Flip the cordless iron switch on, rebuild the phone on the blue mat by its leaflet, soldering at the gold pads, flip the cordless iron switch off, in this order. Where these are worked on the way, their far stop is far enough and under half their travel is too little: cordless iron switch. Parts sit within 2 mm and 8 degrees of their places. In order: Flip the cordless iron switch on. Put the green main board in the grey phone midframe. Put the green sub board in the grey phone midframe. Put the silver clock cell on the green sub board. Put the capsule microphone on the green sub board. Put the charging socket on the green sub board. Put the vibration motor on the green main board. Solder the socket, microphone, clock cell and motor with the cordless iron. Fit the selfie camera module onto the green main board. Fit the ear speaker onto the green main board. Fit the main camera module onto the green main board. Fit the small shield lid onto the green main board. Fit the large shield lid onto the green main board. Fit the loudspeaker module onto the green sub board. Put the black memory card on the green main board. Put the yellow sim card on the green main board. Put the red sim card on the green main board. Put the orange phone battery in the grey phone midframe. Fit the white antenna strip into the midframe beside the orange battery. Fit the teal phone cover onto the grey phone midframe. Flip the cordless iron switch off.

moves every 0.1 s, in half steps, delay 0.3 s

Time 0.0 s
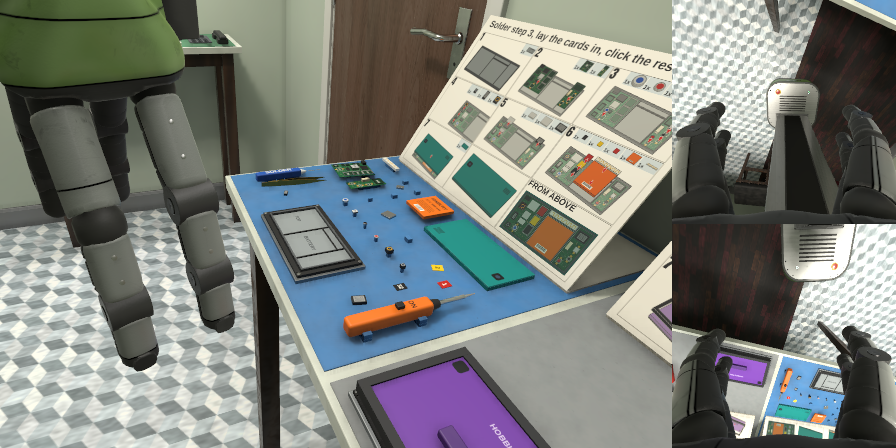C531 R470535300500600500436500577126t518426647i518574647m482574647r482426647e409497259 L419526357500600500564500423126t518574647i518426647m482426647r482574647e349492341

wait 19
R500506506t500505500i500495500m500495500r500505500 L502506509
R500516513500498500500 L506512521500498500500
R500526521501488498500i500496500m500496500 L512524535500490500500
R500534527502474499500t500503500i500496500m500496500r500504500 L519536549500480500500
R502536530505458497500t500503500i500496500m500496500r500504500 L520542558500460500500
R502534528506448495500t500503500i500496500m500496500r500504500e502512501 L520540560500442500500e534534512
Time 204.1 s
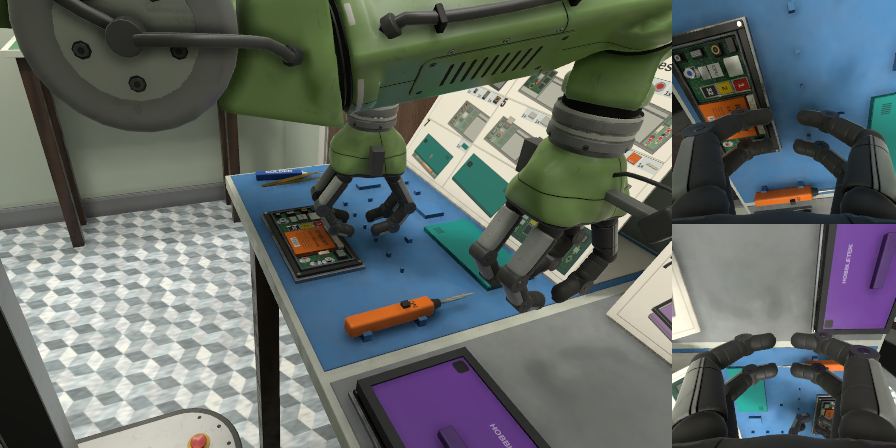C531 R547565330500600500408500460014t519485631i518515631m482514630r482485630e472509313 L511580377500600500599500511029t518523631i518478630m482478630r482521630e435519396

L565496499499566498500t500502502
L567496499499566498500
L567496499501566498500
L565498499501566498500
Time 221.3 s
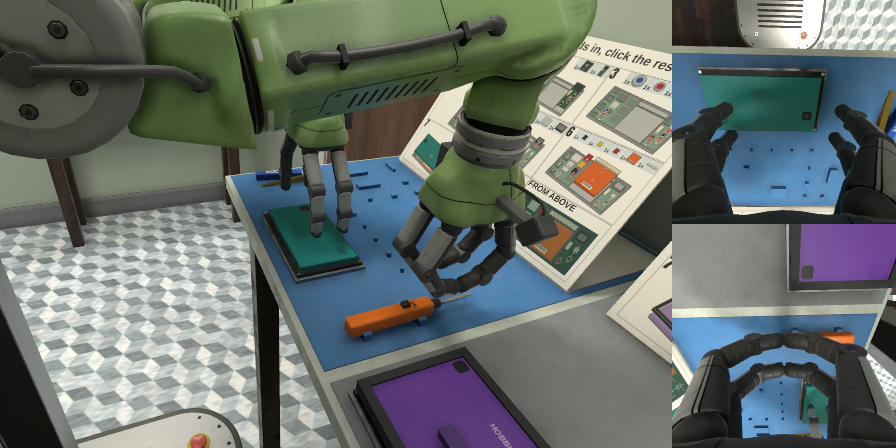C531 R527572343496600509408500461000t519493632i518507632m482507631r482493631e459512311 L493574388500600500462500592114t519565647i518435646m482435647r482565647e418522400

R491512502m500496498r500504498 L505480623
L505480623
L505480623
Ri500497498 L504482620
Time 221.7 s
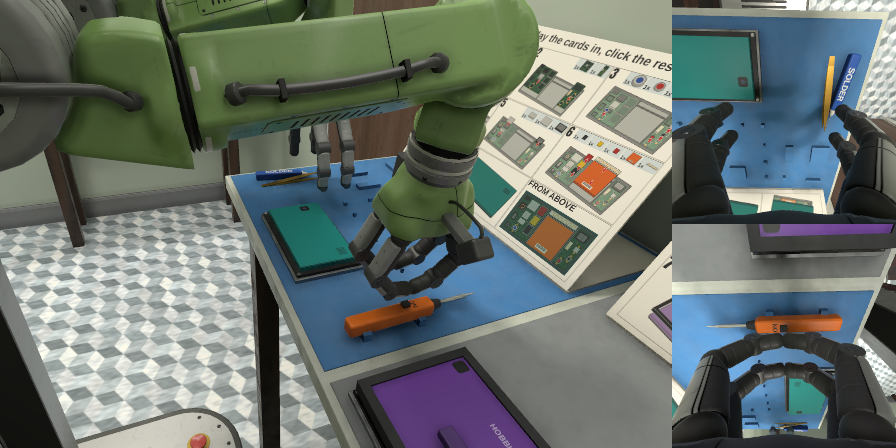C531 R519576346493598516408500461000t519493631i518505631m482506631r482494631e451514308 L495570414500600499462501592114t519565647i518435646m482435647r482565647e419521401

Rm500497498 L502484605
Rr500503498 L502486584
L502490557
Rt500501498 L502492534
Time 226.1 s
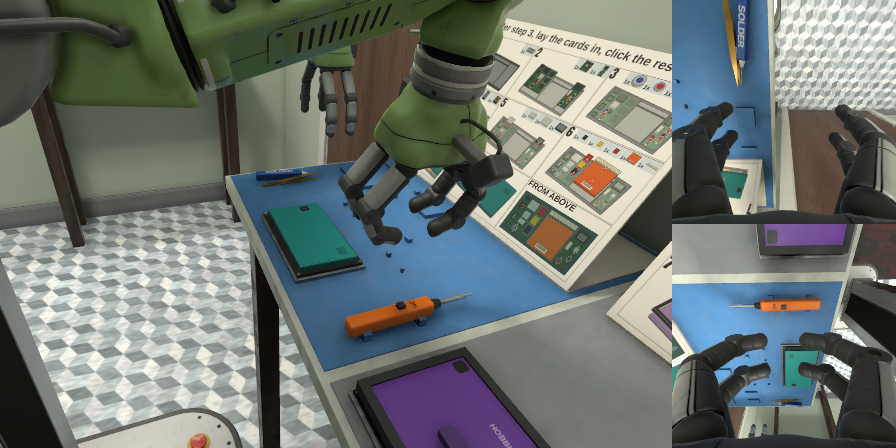C531 R518557345494598516408501460031t519477631i518523631m482523631r482477631e450508308 L496565450500600500462499592114t519565647i518435646m482435647r482565647e432517410

hold
hold
L484504491496500505500
L470508481494500513500
L455518470492500521500
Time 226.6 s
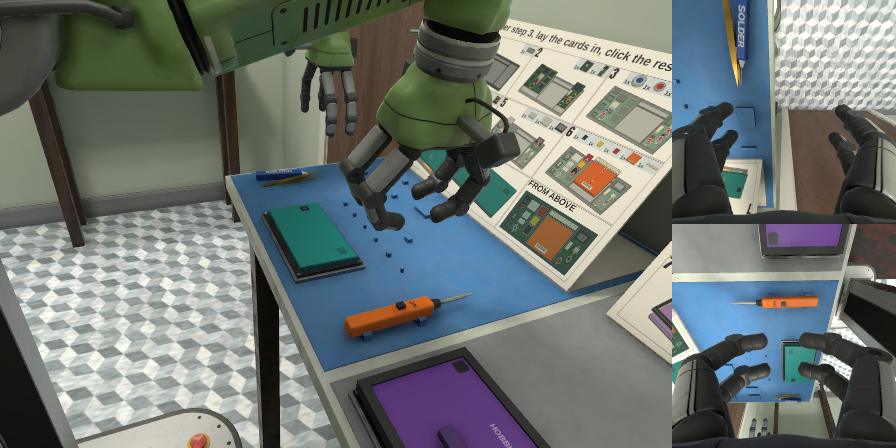C531 R518554345493598516408500460030t519477630i518523631m482523631r482477631e451507308 L496565450500600500462499592114t519565647i518435646m482435647r482565647e432517410

L448526466491500524500
L446534465489498524500
L453536469489498522500
L465532477493500517500
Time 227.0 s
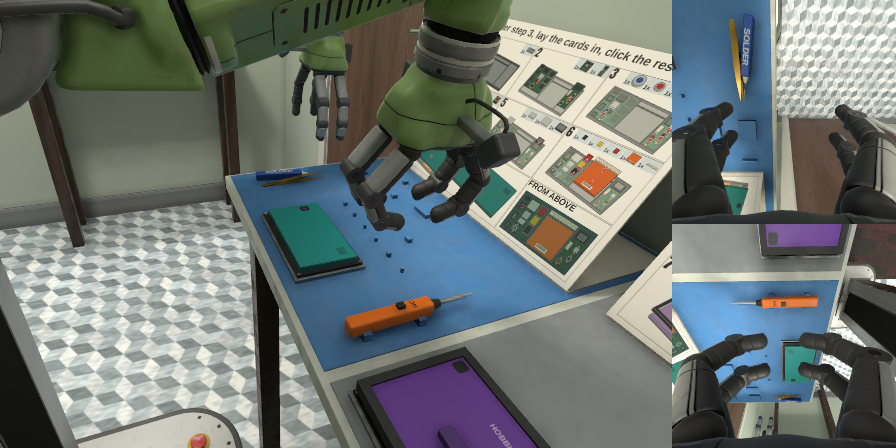C531 R518554345493598516408500460031t519477630i518523631m482523631r482477631e451507308 L491567447491600497462500592114t519565647i518435646m482435647r482565647e431517409

L477522485497500510500
L490510493499500504500
hold
L498500499
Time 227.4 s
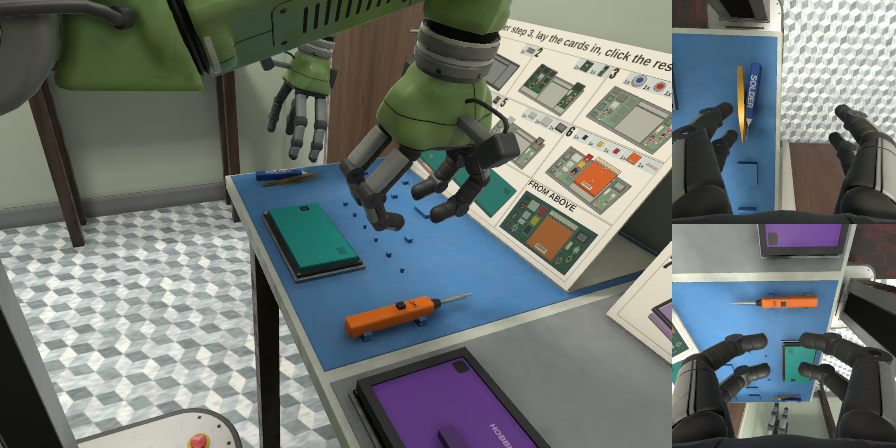C531 R517554345493598516408500460031t519477630i518523631m482523631r482477631e451507308 L481574440477597490461500592114t519565647i518435646m482435647r482565647e429517408

hold
L498500499
L497508497
L493516496
L493518496
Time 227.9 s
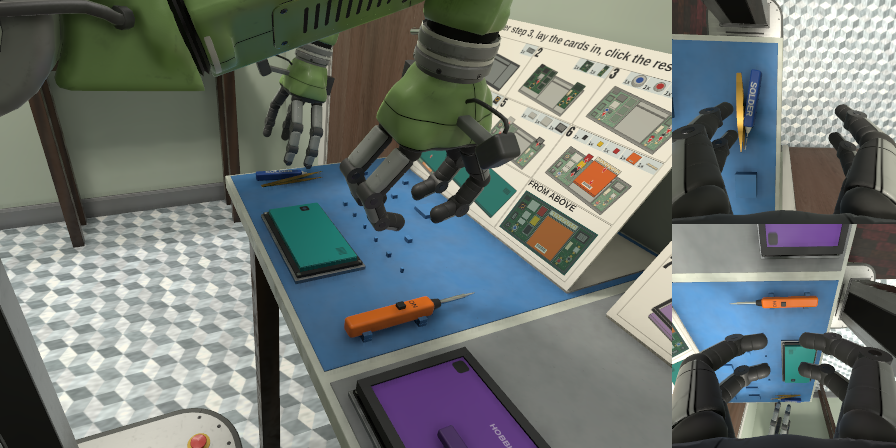C531 R518554345493598516408500460031t519477630i518523631m482523631r482477631e451507308 L479576439475596489461500592114t519565647i518435646m482435647r482565647e428517408

L494516498
L498510499500500500500
L498508499
hold
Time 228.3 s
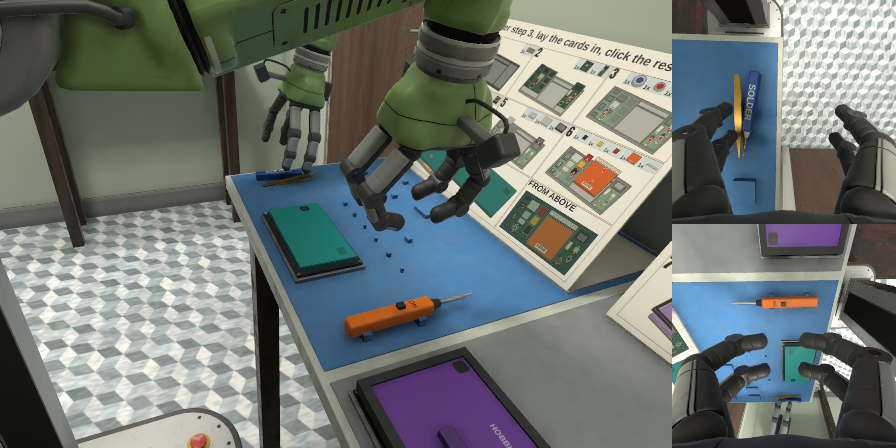C531 R518554345493598516408500460031t519477630i518523631m482523631r482477631e451507308 L479578439475596489461500592114t519565647i518435646m482435647r482565647e427518407

hold
L499498496
L500498494
L500500492
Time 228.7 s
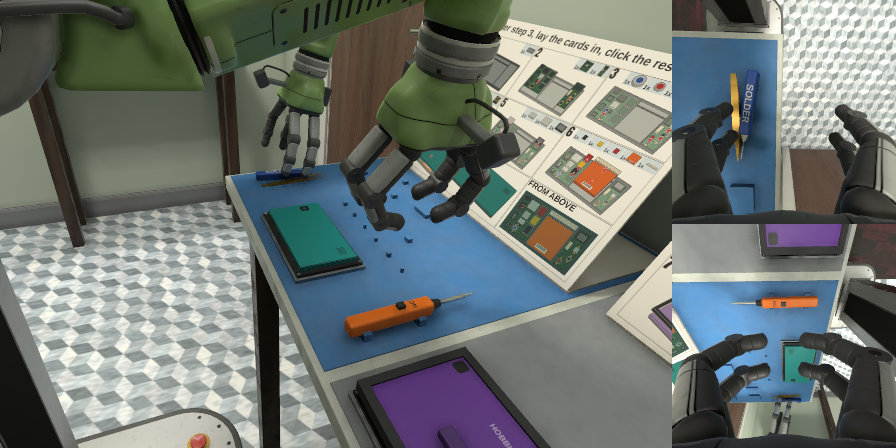C531 R518554345493598516408500460031t519477630i518523631m482523631r482477631e451507308 L478581439475596489461500592114t519565647i518435646m482435647r482565647e427519407

L502500492
L502500492
L502500494
L500502494
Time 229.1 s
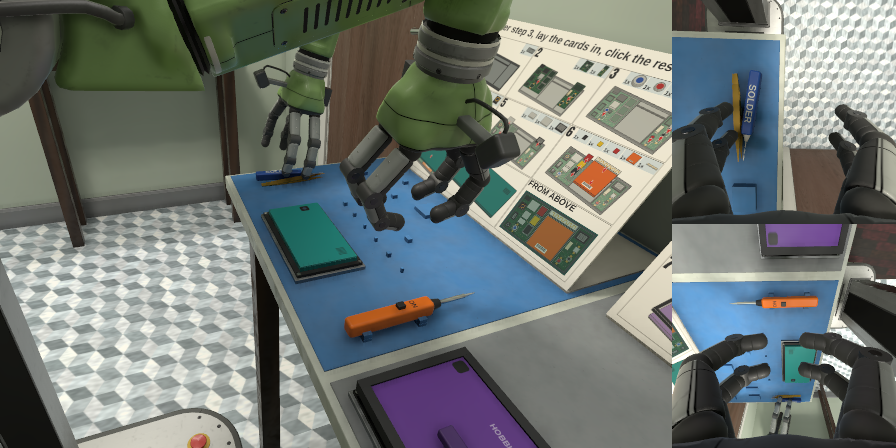C531 R517554345493598516408500460031t519477630i518523631m482523631r482477631e451507308 L479581438475596489461500592114t519565647i518435646m482435647r482565647e427519407

L500502494
L500502492m500501500
L502502494
L502502494
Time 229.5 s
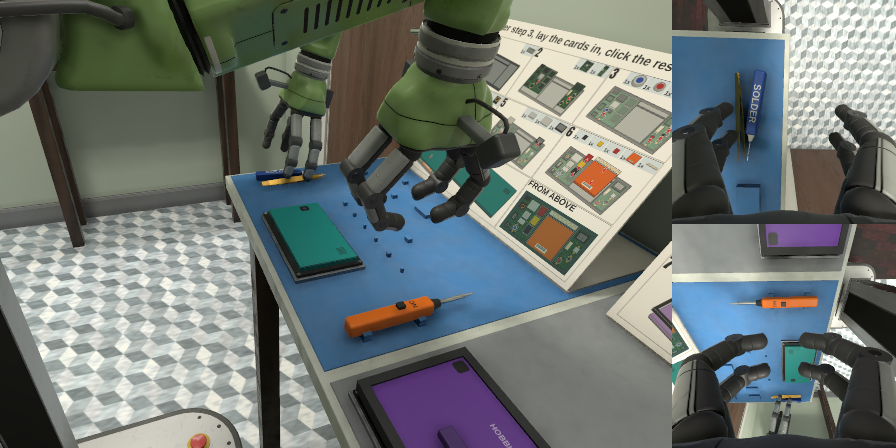C531 R518554345493598516408500460031t519477630i518523631m482523631r482477631e451507308 L479581437475596489461500592114t519565647i518435646m482435647r482565647e427519407

L502500494
L503496490m500499500
L503490490
L501480490
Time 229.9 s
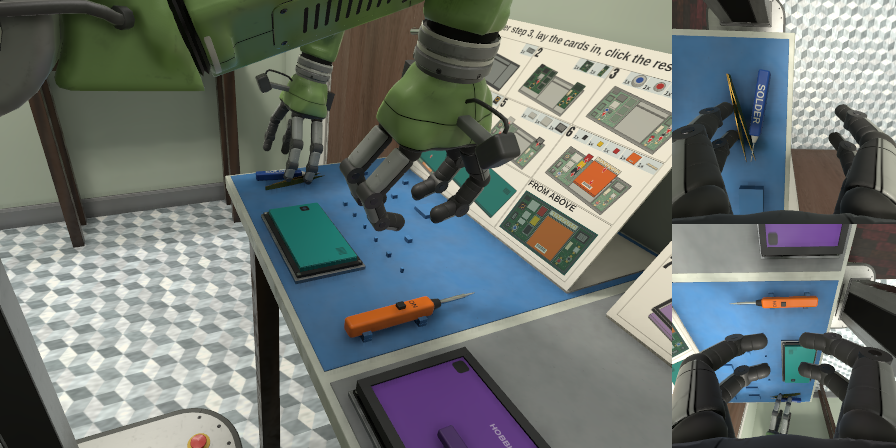C531 R518554345493598516408500460031t519477630i518523631m482523631r482477631e451507308 L480582435475596489461500592114t519565647i518435646m482436647r482565647e427519406

L500470494
L498456501
L496444507
L495440511
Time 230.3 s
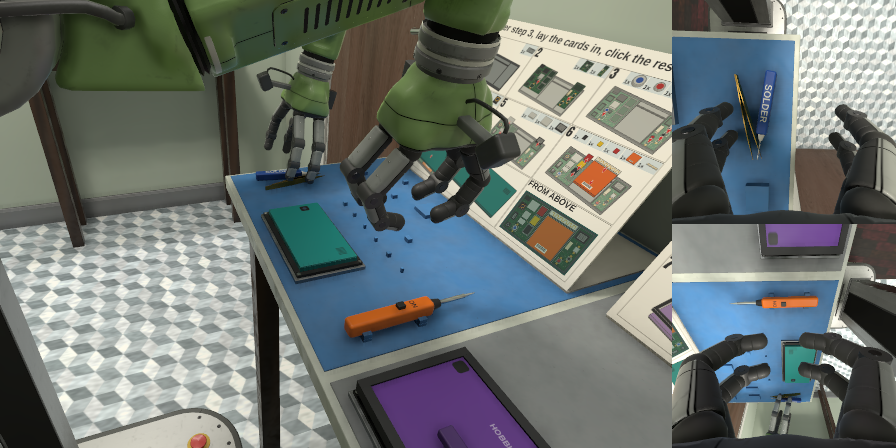C531 R518554345493598516408500460031t519477630i518523631m482523631r482477631e451507308 L481580433475596489461500592114t519565647i518435646m482435647r482565647e427519406

L494446513
L493460508
L496476505
L497490503
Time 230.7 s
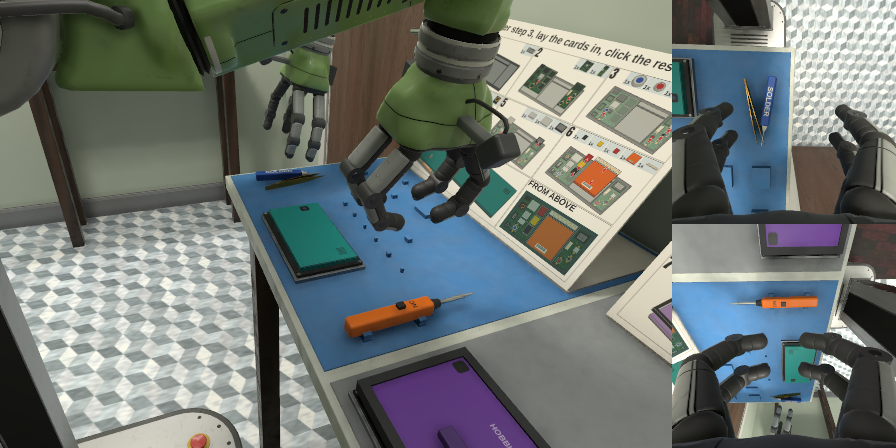C531 R518554345493598516408500460031t519477630i518523631m482523631r482477631e451507308 L480569435475596490461500592114t519565647i518435646m482435647r482565647e427514406

hold
hold
hold
hold
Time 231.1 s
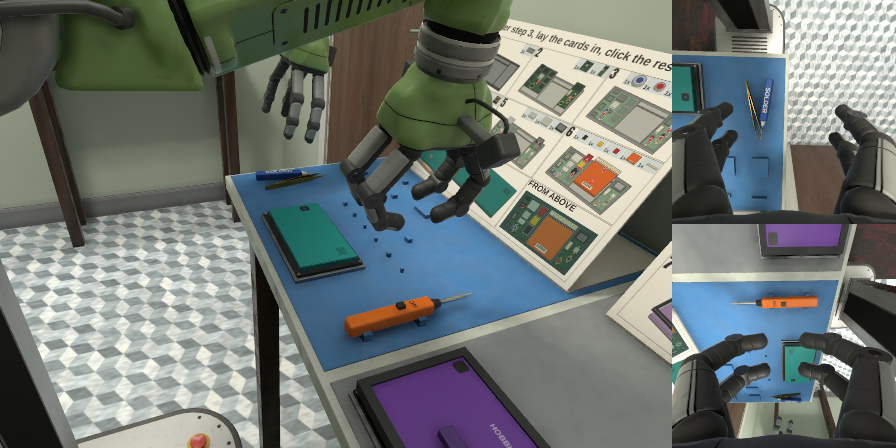C531 R518554345493598516408500460031t519477630i518523631m482523631r482477631e451507308 L480563436475596489461500592114t519565647i518435646m482435647r482565647e428510407

hold
hold
hold
hold
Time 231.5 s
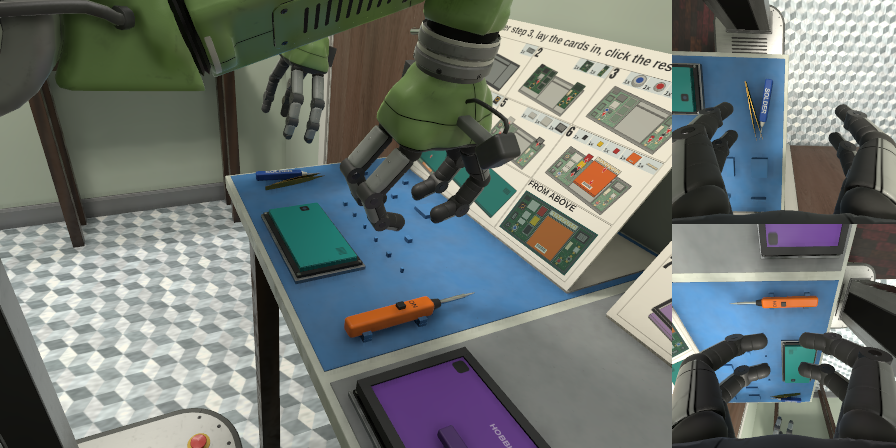C531 R518554345493598516408500460031t519477630i518523631m482523631r482477631e451507308 L479563436475596489461500592114t519565647i518435646m482435647r482565647e428510407

hold
hold
hold
hold
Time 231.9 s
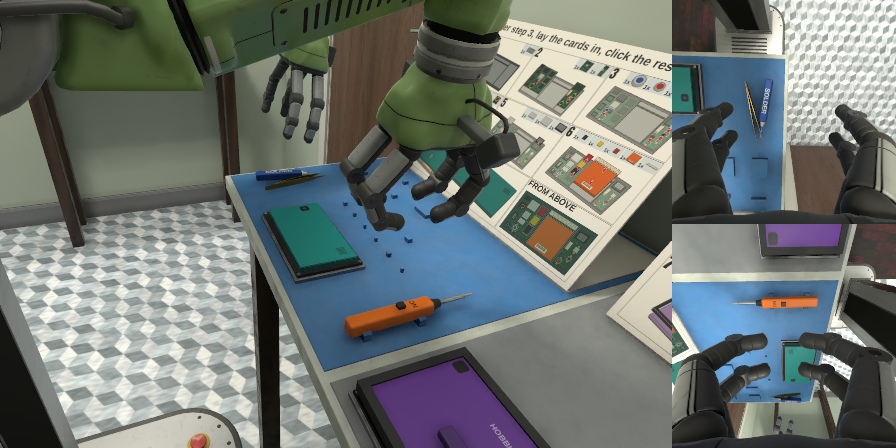C531 R517554345493598516408500460031t519477630i518523631m482523631r482477631e451507308 L479563436475596489461500592114t519565647i518435646m482435647r482565647e428510407

done
